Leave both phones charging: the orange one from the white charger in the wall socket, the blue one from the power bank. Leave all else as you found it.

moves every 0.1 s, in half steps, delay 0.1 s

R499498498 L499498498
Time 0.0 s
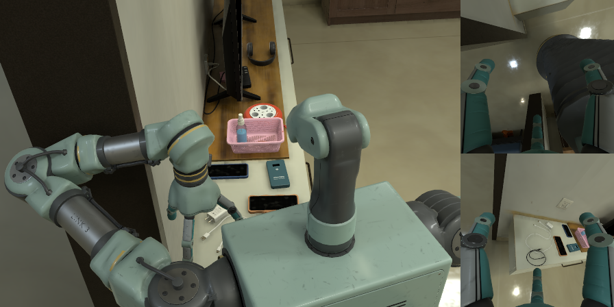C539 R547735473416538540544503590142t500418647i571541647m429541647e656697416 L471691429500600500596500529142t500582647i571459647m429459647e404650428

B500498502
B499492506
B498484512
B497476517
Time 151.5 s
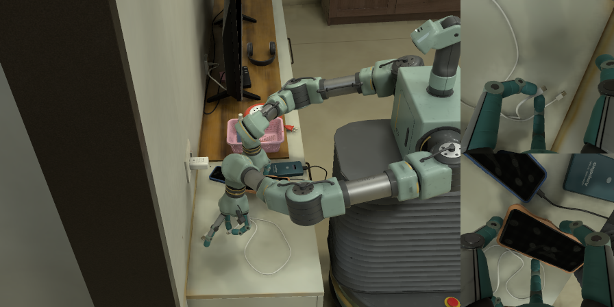C539 R500799585505599509596497473098t500431648i546523647m454522647e540746635 L480805534485598485427479435065t500599637i511497632m488497630e532732489

R480484518508518498500 L537484518507544496500
R483484511507518496500 L538486516506544498500
R481484506507518496500 L537486518506544500500
R483484499510520497500 L536486516504542501500
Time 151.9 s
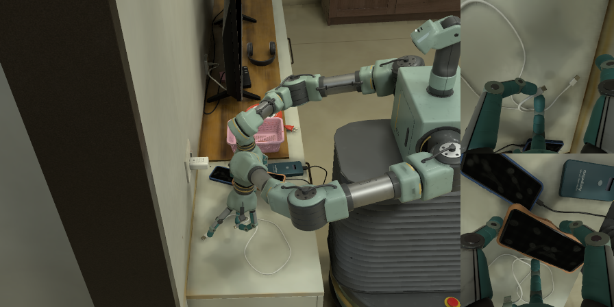C539 R497797588508599513592497461098t500431648i546522647m454522647e539742633 L486803537484599493412483456065t500599637i511497632m488497630e532731483

R481486493510520497500 L537484518506544500500
R481484487508520498500 L537484518504544501500
R482484482508518498500 L537484518507544502500
R482482480508518498500 L537484518505542503500
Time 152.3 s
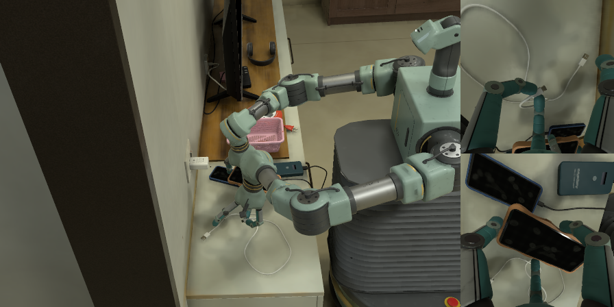C539 R493795588512598517587497450098t500431648i545522647m454522647e536738627 L492801541483599500403483481065t500599637i511497632m488497630e533730478

R482484480508518498500 L536484516505542503500
R482484480507520496500 L537484518506544505500
R480484483508520498500 L537486518506544505500
R482484482508520498500 L537486518504544507500
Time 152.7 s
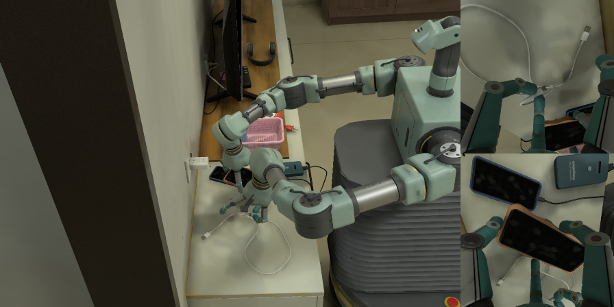C539 R490793584516597520580498440098t500430648i545522647m454522647e534735618 L498798544482598508402481506065t500599637i511497632m488497630e534728475

R482484482508518498500 L537486518505542509500
R482484482508518498500 L537486518505542509500
R485486484506516498500 L537486518505542509500
R493488490504510499500 L537486518505542509500
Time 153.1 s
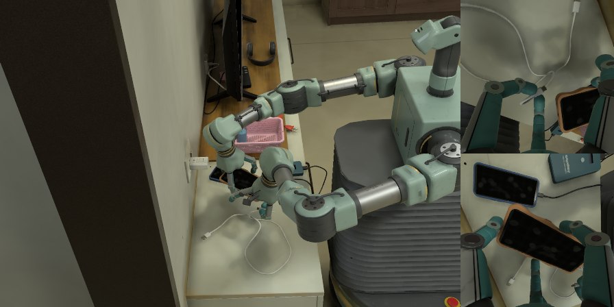C539 R486791581521595522573500431098t500430648i545522647m454522647e534731606 L505796547480597516408476531065t500599637i511497632m488497630e535728471

L535484519505542509500
L529486521504540507500
L518486526504534507500
L499492532502522506500
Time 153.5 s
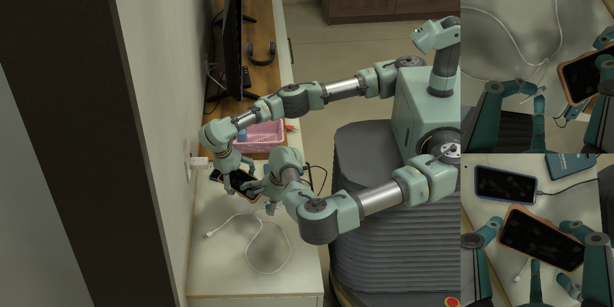C539 R485790580522595523569501428098t500430648i545522647m454522647e534730600 L510794551480595524420470553065t500599637i511497632m488497630e536727469

L485494534
L482496524
hold
hold
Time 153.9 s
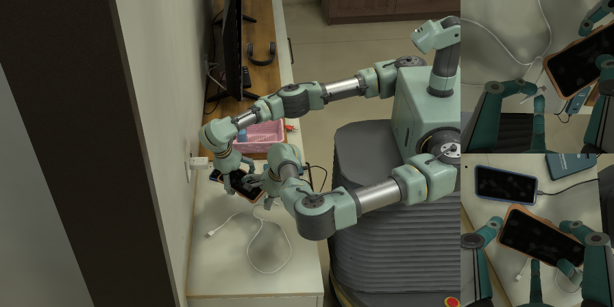C539 R485790580522595523570501428098t500430648i545522647m454522647e534730600 L509793556481594526427468560065t500599637i511497632m488497630e535727473

hold
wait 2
R505496503
R507496504 L501498502
hold
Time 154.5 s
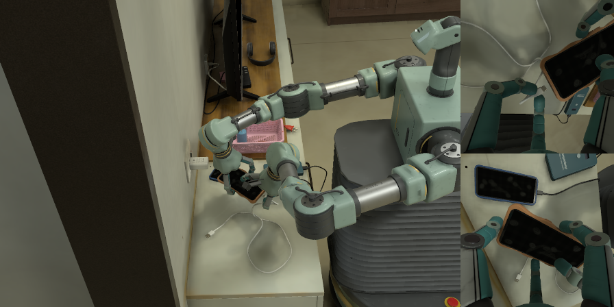C539 R485790580522595523570501428098t500430648i545522647m454522647e534730600 L509793556480594527426468560065t500599637i511497632m488497630e535727473

hold
R505494503
hold
hold
Lt500507495
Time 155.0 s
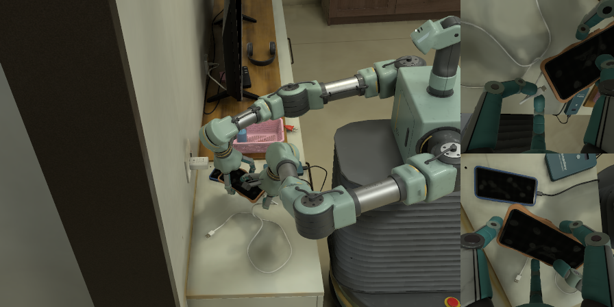C539 R485790580522595523570501428098t500430648i545522647m454522647e534730601 L508793557480594526426468560065t500599637i511497632m488497630e535727473

Lt500509493
Lt500509493
Lt500507494
Lm503500499
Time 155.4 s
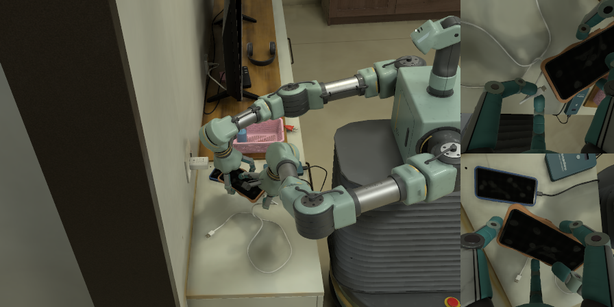C539 R485790580522595523570501428098t500430648i545522647m454522647e534730601 L508793557480594526426468560071t500608630i511497632m488497630e535727473

Lt500503497
hold
hold
hold
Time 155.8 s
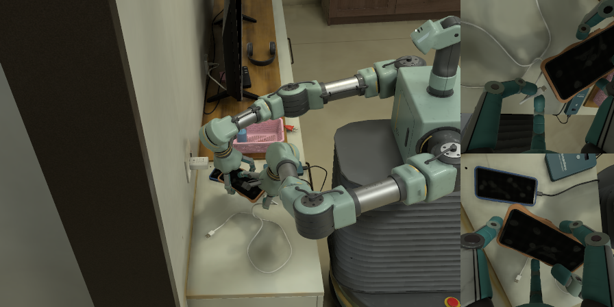C539 R485790580522595523570501428098t500430648i545522647m454522647e534730601 L508793557480594526426468560074t500612626i510497631m488497630e535727473

L501498502495504497500
L499500504490508495500
L498500507486510494500
L498498507484510494500
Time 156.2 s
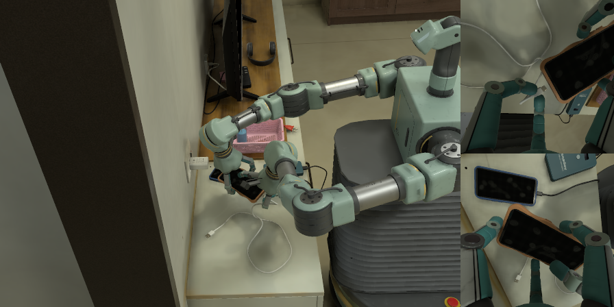C539 R485790580522595523570501428098t500430648i545522647m454522647e534730601 L508794557483596524428472563074t500612626i510497631m488497630e534726475

L497498505486510494500
L499496504486510496500
hold
hold
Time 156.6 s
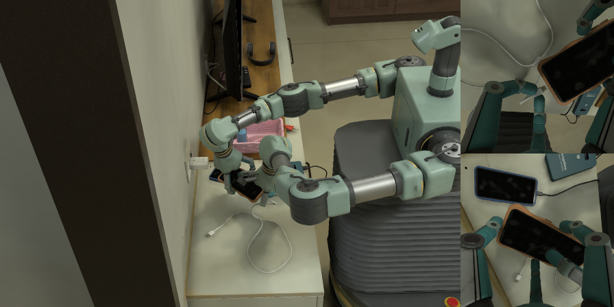C539 R485790580522595523570501428098t500430648i545522647m454522647e534730601 L508794558488598516431480569074t500612626i510497631m488497630e532723481

hold
L501498502
L499500502
hold
hold
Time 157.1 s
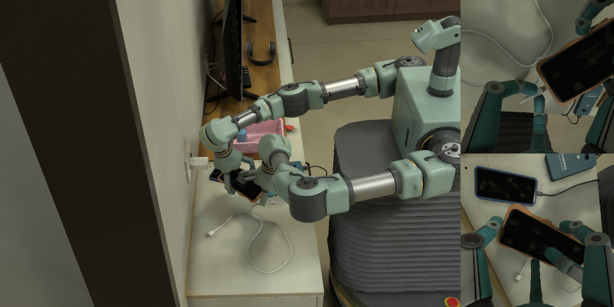C539 R485790580522595523570501428098t500430648i545522647m454522647e534730601 L507794558488598515431480570074t500612626i510497631m488497630e532722482

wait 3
L502496499499502498500
L500496500501504496500
L499496502
hold
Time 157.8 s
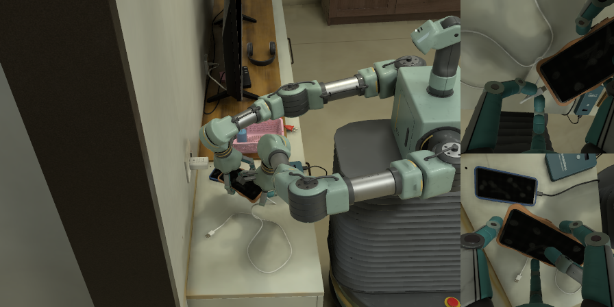C539 R485790580522595523570501428098t500430648i545522647m454521647e534730601 L507794558489598515432481571074t500612626i510497631m488497630e532722482

L497496505
L497496505
hold
hold
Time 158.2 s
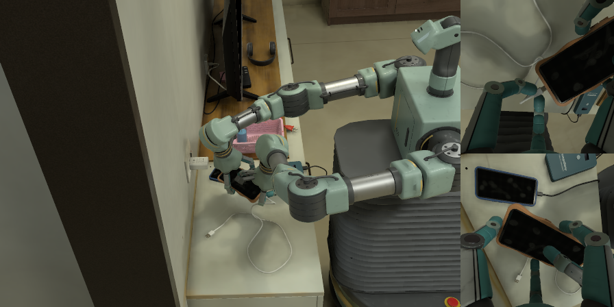C539 R485790580522595523570501428098t500430648i545522647m454521647e534730601 L507794558490598516432482571074t500612626i510496632m488497630e532722483

L501498502500500500500
hold
hold
L501496502505500494500
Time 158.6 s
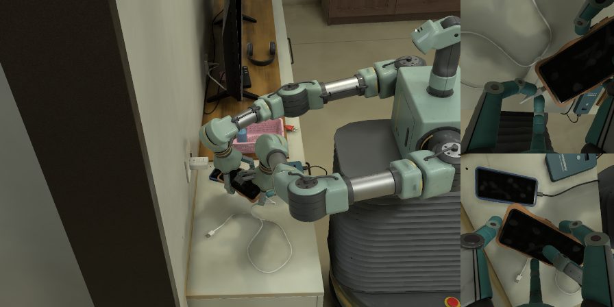C539 R485790580522595523570501428098t500430648i545522647m454521647e534730601 L507794558490598516432482571074t500612626i510496632m488497630e532722483

L501496502508500491500
L500496500503500497500
R506496498 L501496502495500506500
L501496502489500512500
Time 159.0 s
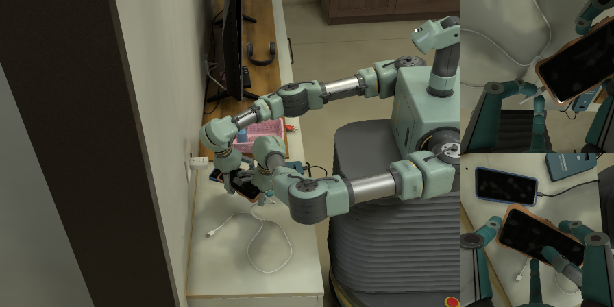C539 R485790580522595523570501428098t500430648i545522647m454521647e534730601 L507794558493598518432482571074t500612626i510496632m488496630e532723482

L501496504489500512500
L501496502495500506500
L501496502503500497500
hold
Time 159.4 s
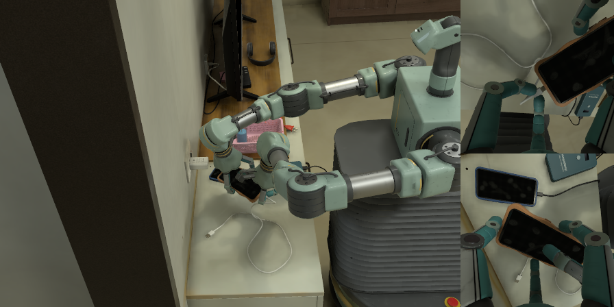C539 R485790580522595523570501428098t500430648i545522647m454521647e534730601 L507794559488598513432482572074t500612626i510496632m488496631e531721484

L500498500505500496500
hold
hold
hold
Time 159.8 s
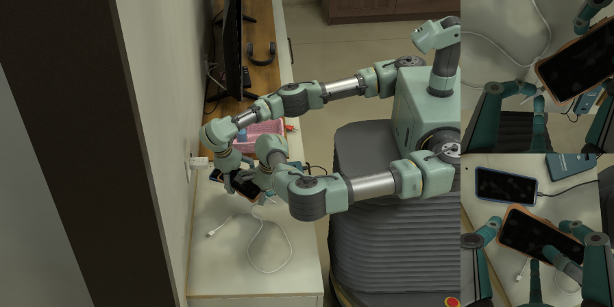C539 R485790580522595523570501428098t500430648i545522647m454521647e534730601 L507794559490598516432482571074t500612626i510496632m488496631e532722483

L502496499
L504498499
L503498497
L505498496
hold
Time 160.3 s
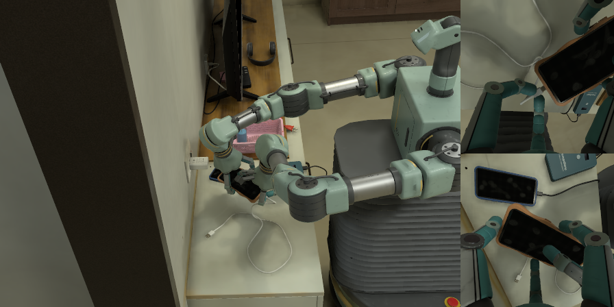C539 R485790580522595523570501428098t500430648i545522647m454521647e534730601 L507794558490598516432481571074t500612626i510496632m488497631e532722483

hold
L501496502
L499496504
L497496505
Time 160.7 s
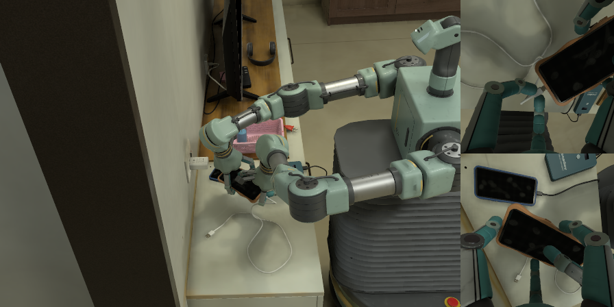C539 R485790580522595523570501428098t500430648i545522647m454521647e534730601 L507794558490598516432482571074t500612626i510497632m488497630e532722482

L495498506
hold
hold
hold
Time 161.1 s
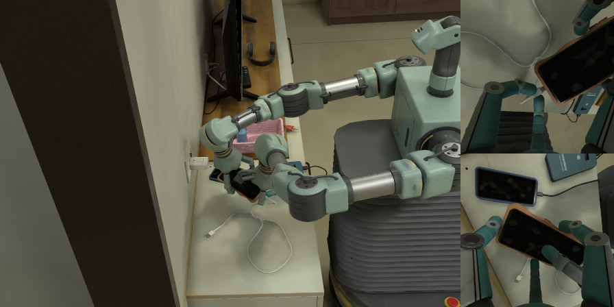C539 R485790580522595523570501428098t500429648i545521647m454520647e534730601 L507794559490598516432482571074t500612626i510496632m488496631e532722483

L504496499
L507496496498500501500
L507496494498506499500
L505496494494510495500
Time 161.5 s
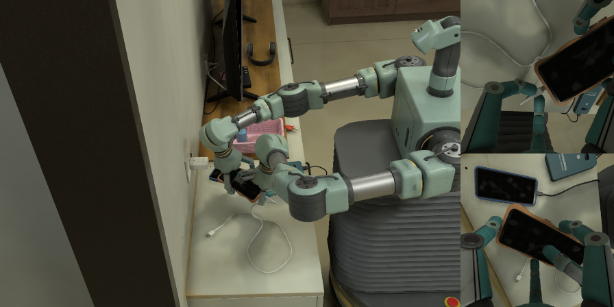C539 R485790580522595523570501428098t500430648i545522647m454521647e534730601 L507794558490598516432482571074t500612626i510496632m488497631e532722483

L501496498496510495500
hold
hold
hold
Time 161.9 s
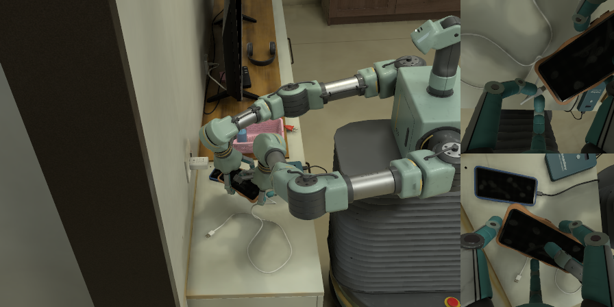C539 R485790580522595523570501428098t500430648i545522647m454521647e534730601 L507794558493599514435485575074t500612626i510497632m488497631e532721484

hold
hold
hold
L502498501
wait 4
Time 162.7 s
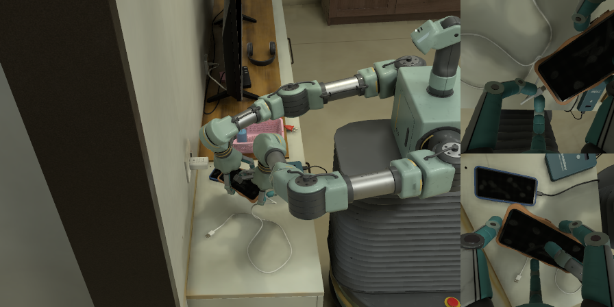C539 R485790580522595523570501428098t500430648i545522647m454521647e534730601 L507794558493599514435485575074t500612626i510497632m488497630e532721484

L500498500
hold
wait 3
L501498502
hold
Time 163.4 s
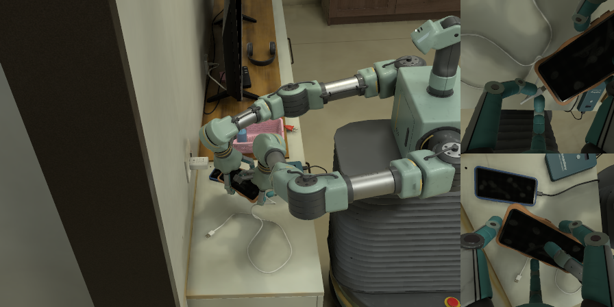C539 R485790580522595523570501428098t500430648i545522647m454521647e534730601 L507794558493599514435485575074t500612626i510497632m488497631e532721484

hold
hold
hold
hold
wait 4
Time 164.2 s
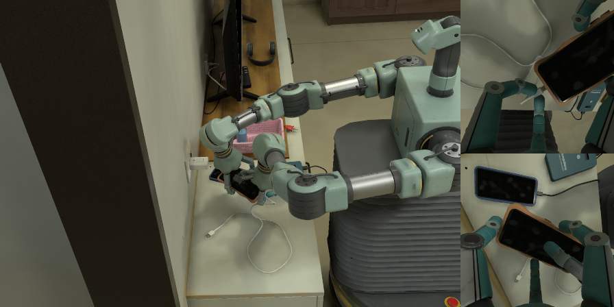C539 R485790580522595523570501428098t500430648i545522647m454521647e534730601 L507794558493599514435485575074t500612626i510497632m488497631e532721484

hold
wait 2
L502498501
hold
L501498502
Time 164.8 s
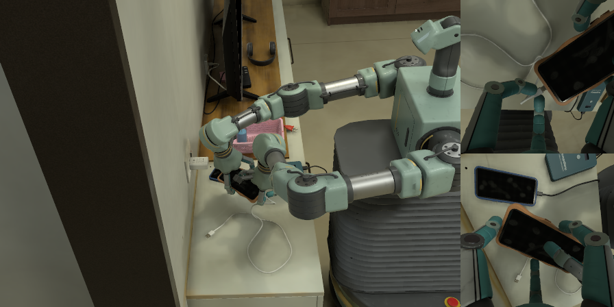C539 R485790580522595523570501428098t500430648i545522647m454521647e534730601 L507794558493599514435485575074t500612626i510497632m488497631e532721484

hold
L499498502
L499498504
L497498505
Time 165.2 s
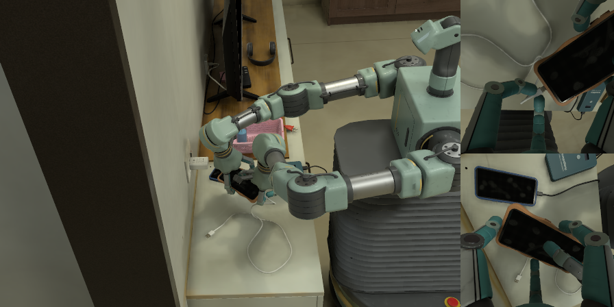C539 R485790580522595523570501428098t500429648i545522647m454521647e534730601 L507794558493599514435485575074t500612626i510496632m488497631e532721484

L497498505
hold
hold
hold
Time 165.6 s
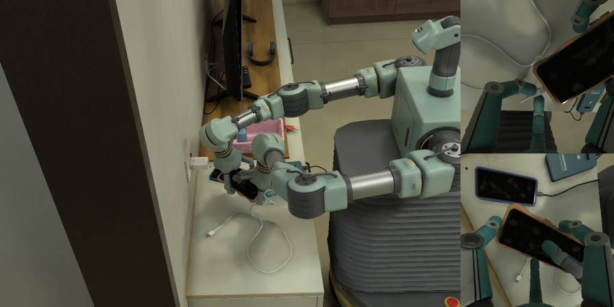C539 R485790580522595523570501428098t500429648i545521647m454520647e534730601 L506794559493599514435485575074t500612626i510496632m488496631e531722485

L501496502
L501494502
hold
L499492502
L497494505
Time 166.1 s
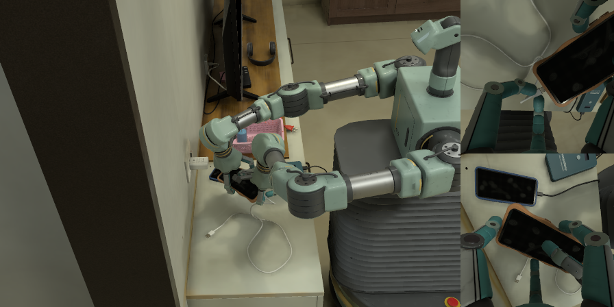C539 R485790580522595523570501428098t500429648i545521647m454520647e534730601 L506794559493599514435485575074t500612626i510496632m488496631e531722485

hold
L497496505
hold
hold
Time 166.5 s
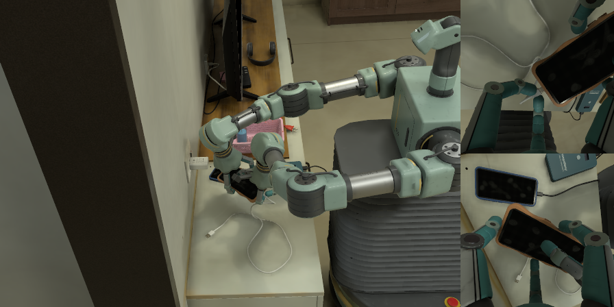C539 R485790580522595523570501428098t500429648i545521647m454520647e534730601 L506794559494599514435485575074t500612626i510496632m487495631e531721485

hold
L501496502
L502498501
hold
hold
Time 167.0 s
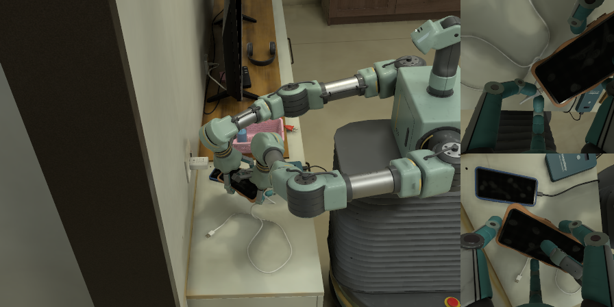C539 R485790580522595523570501428098t500429648i545521647m454520647e534730601 L506794559493599514435485575074t500612626i510496632m487496631e531721485

hold
Li491504501m510503501
Li489504499
Li489504497
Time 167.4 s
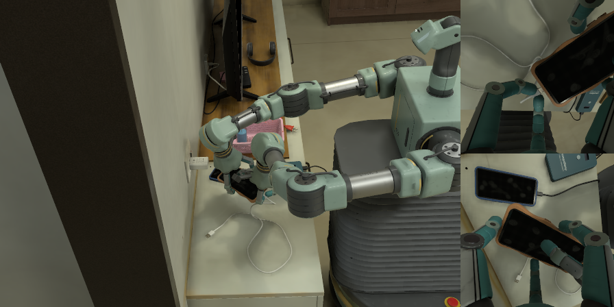C539 R485790580522595523570501428098t500429648i545521647m454520647e534730601 L506794559493599514435485575074t500612626i509496635m488496634e531721485

Lm510503496
Li489504493m510502495
hold
hold
hold
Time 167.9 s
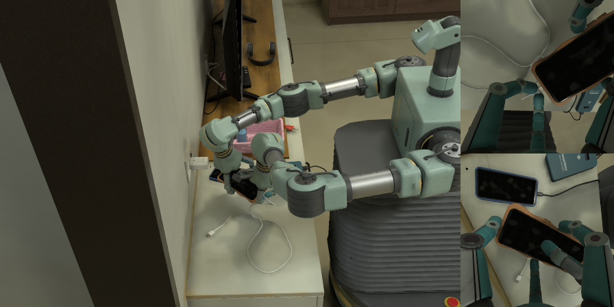C539 R485790580522595523569501428098t500429648i545521647m454520647e534730601 L506794559493599514435485575073t500612626i509497636m489496636e531721485

hold
L501496502498502499500
L501494502494502495500
L499492502492504494500
L498492501492504494500
hold
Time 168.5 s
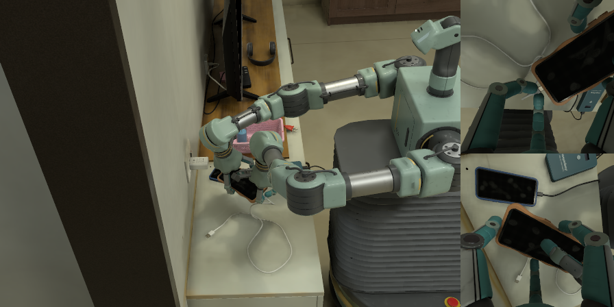C539 R485790580522595523570501428098t500429648i545521647m454520647e534730601 L506793559496599512436488576073t500612626i509497637m489496636e531720487

hold
hold
L499496502498500499500
L497494505497502497500
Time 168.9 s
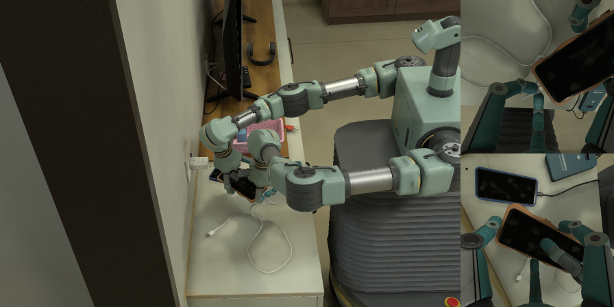C539 R485790580522595523569501428098t500429648i545521647m454520647e534730601 L506793559497600510437491577073t500612626i509497637m489496636e531720489

L497494505497502497500
L495492506497502497500
hold
hold
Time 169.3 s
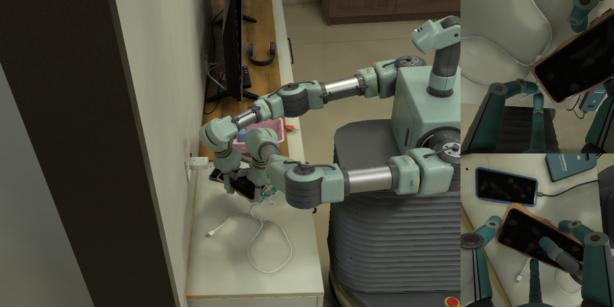C539 R485790580522595523569501428098t500429648i545521647m453520647e534730601 L506793559500600508437494578073t500612626i509496637m489496636e531719491

hold
L497496505
L495496506
L494496508
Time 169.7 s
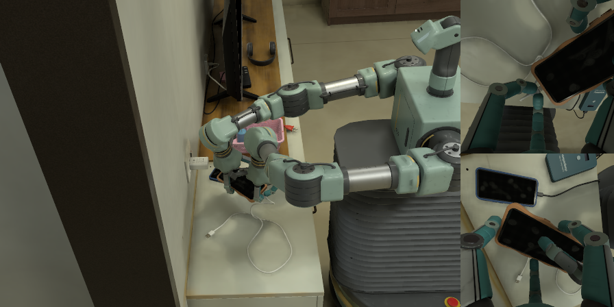C539 R485790581522595523569501428098t500428647i545521647m453519647e534730601 L505793560500600507437495578073t500612626i509496637m489495637e530719491

L492496509
L494496508
Rt500509499
Rt500512497
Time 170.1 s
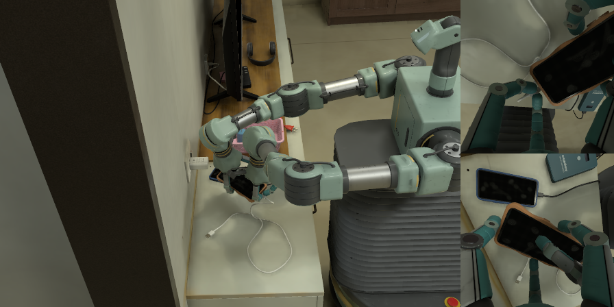C539 R485790581522595523569502428098t500428647i545520647m453519647e534730601 L504793560501600507437495578074t500612626i509496637m489493637e530719493

Rt500515496
Rt500516498
Rt500518502
Rt500519506
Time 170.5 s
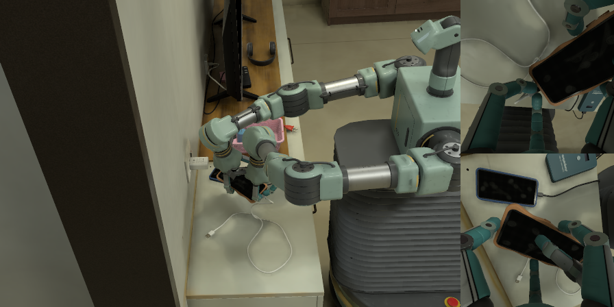C539 R485790581522595523569501428097t500430643i545521647m453519647e534730601 L504793560501600507437495578074t500612626i509496637m489493637e530719493

L500494500
L512494490
L525492478
L536492466
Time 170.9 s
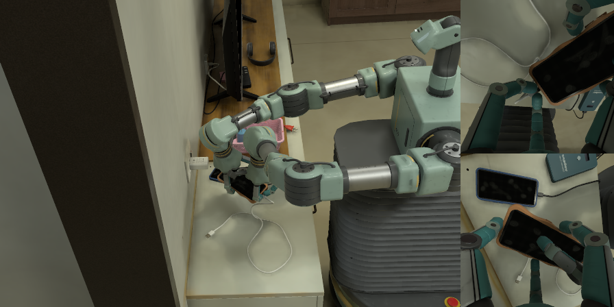C539 R485790581522595523570501428097t500433647i545523647m454522647e534730601 L505792560500600507437495578073t500612626i509497637m489494637e530719492

L545492462502502501500
L552498470511508503500
L557504483521514506500
L562512498529518508500
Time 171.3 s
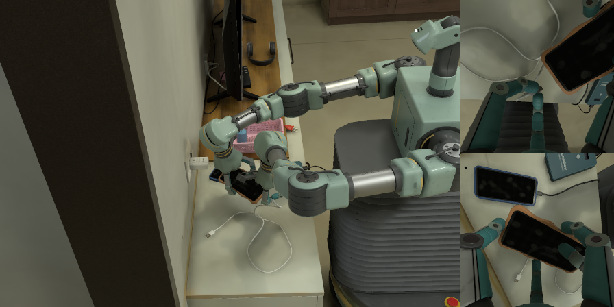C539 R485790580522595523570501428097t500435647i545525647m454524647e534730601 L513792554499599511440490579072t500612626i510500637m490496636e532718483

L559516509534520511500
L558524520537522512500
L555534531534524515500
L551556545527524521500
